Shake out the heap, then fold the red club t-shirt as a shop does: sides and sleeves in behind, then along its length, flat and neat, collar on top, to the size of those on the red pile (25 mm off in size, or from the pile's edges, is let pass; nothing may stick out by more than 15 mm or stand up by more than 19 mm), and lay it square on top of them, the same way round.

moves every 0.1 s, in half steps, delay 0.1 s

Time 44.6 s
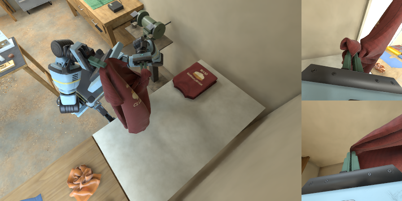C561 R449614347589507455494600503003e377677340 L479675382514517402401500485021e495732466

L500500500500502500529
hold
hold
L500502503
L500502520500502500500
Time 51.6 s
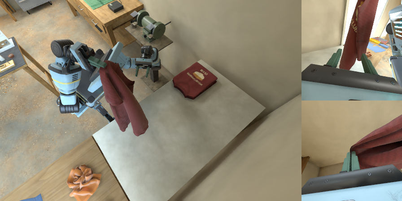C561 R449614347589507455494600503003e377677339 L469706404484511402401500516060e491769488

hold
hold
hold
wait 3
R498498501 L500498500
R497488502e495488504 L498490501e500486510
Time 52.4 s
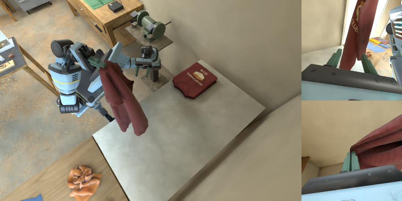C561 R449614347589507455494600503003e377677340 L469705404484511402401500516060e491769488

R495472504e490472503 L498474501e497466522
R494456505499500498500e484456505 L497458502499500498500e495448526
R495446504e482448513 L497448502e497440522
R498448501e484450512 L498450501e496444515
R498452501e480448507 L500452500e495446514
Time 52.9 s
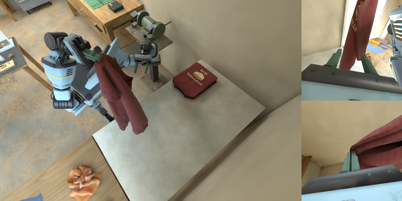C561 R448601348589506454495600503003e373665343 L468693404484510402401501516060e490756493

R500456500e478450501 L500456500e492450513
R500456500e475448504 L500456500e492452513
R500458500e477450502 L500456500e491452512
R502460499e481454502 L502460499e490454513
R506472495e485460494 L503472498e486464515
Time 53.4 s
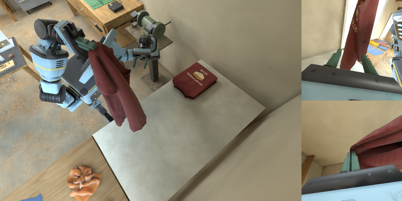C561 R448590348589506454495600503003e367651344 L468682404484510402401501516060e488742496

R510488493501500502500e488470484 L506488498e485478516
R508504491e493488488 L503500498501500502500
Re496500495 L502504499
hold
hold
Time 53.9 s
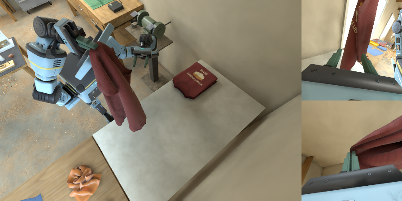C561 R450590346589507454494600504003e365648342 L469681404484511402401500516060e486740498

R498496504
hold
hold
hold
hold
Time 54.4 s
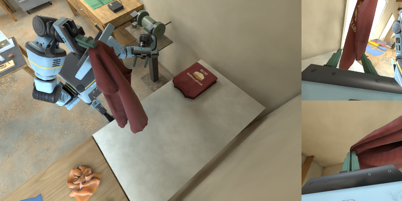C561 R450589347589507454494600504003e365648342 L469681404484511402401500516060e486740498

hold
hold
hold
hold
hold
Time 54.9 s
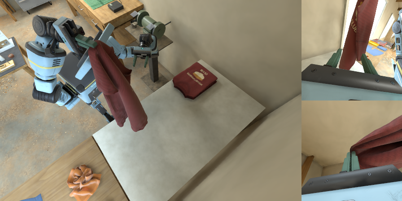C561 R449589347589507454494600504003e365648342 L469681404484511402401500516060e486740498

hold
hold
hold
hold
hold
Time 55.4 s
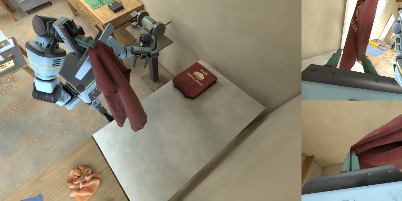C561 R449589347589507454494600504003e365648342 L469681404484511402401500516060e486740498

hold
hold
hold
hold
hold
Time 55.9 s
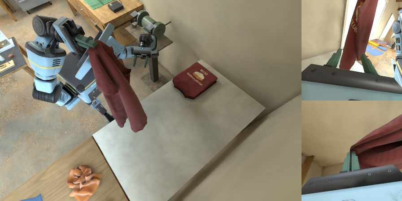C561 R449589347589507454494600504003e365648342 L469681404484511402401500516060e486740498

hold
hold
hold
hold
hold
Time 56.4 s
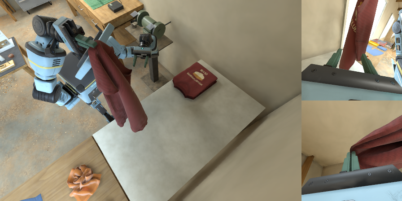C561 R449589347589507454494600504003e365648342 L469681404484511402401500516060e486740498

hold
hold
hold
R501502502500494500500 L498502497500502500500
R502504503498490501500e510512483 L497506492500508500497
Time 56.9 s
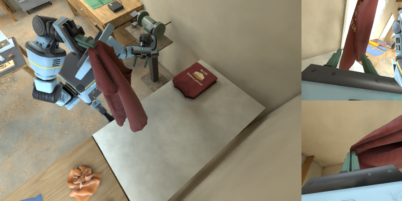C561 R450590347590507457494600503003e365648341 L469681404483511402402500518060e486740498

R507508502498484501500 L498510487498512501500
R510512503500480500500e520526473 L496512485498516501497
R508514504500478500500 L495514484498518501500
R508512504500478500500 L495512484499516498500
R508510507499478498500 L494512485500516500500
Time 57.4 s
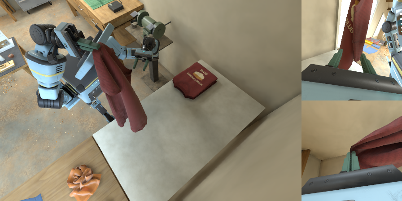C561 R452593348596507475493600502003e369654334 L468685399468509406405500532055e486745492

R508512507499478498500 L494512485498518501496
R506512505500478500500 L495512484498518501500
R508512504498478501500 L495514484500516500500
R506512505498478501500 L496514485500516500500
R506512508500478500500 L496512485498518501496
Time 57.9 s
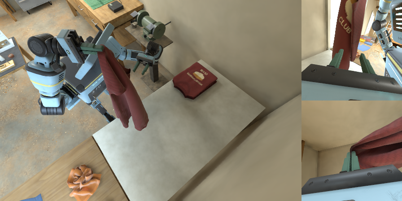C561 R453596349599507493493600500003e370659328 L466688395455509411411500545051e486749484

R508512507500478500500 L495512486498518501500
R508512504500478500500 L496514485500516500500
R505510504500478500500 L496514485500516500500
R504510505500478500500 L496512485497516500497
R504510505498482501500 L496510488497512500500
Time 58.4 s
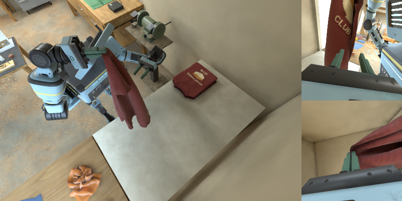C561 R455599351599507515493600499003e373665324 L465692391440507420420500560044e485751476

R504508502500488500500 L497508492500510500500
R502502503500494500500
L499500498
hold
hold
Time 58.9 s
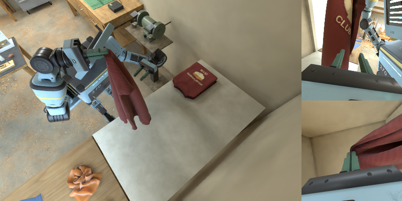C561 R456600351598507519493600498003e373666324 L465693390437507422422500563044e485752474

hold
hold
hold
hold
hold
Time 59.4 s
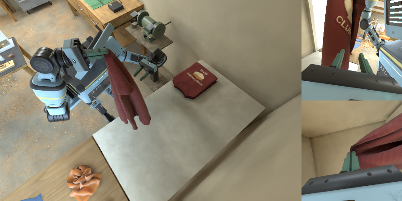C561 R456600351598507519493600498003e373666324 L465693390438507422422500563044e485752474

hold
hold
hold
hold
hold
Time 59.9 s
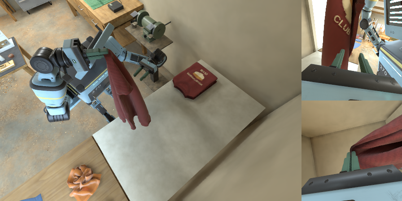C561 R456600351598507519493600498003e373666324 L465693390438507422422500563044e485752474

hold
hold
hold
hold
hold
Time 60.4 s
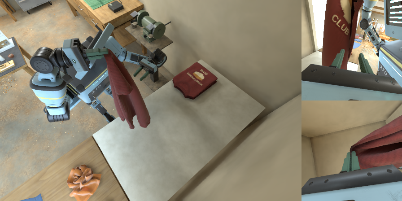C561 R456600351598507519493600498003e373666324 L465693390438507422422500563044e485752474

hold
hold
hold
hold
hold
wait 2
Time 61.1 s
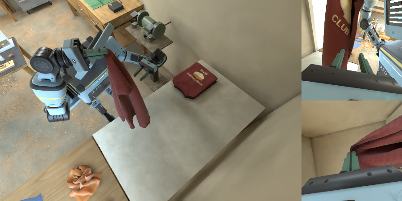C561 R456600351598507519493600498003e373666324 L465693390438507422422500563044e485752474

hold
hold
hold
hold
hold
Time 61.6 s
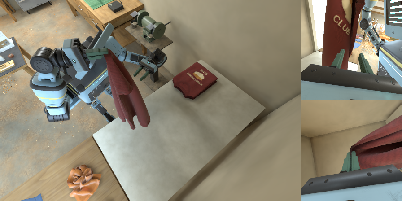C561 R456600351598507519493600498003e373666324 L465693390438507422422500563044e485752474

hold
hold
hold
hold
hold
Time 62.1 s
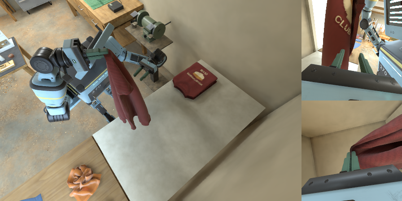C561 R456600351598507519493600498003e373666324 L465693390438507422422500563044e485752474

hold
hold
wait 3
L491498494500496500500
L480498487500494500497
L469498479500490500500
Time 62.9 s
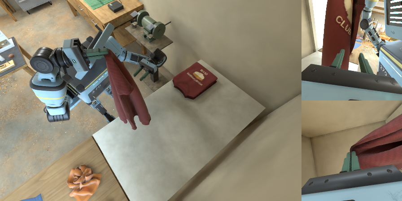C561 R456600351598507519493600498003e373666324 L463692389439507421421500561044e485752474

L461496472500486500500
L457494470500484500500
L457494473500486503500
L466496478500488503500
L475498484500492500500
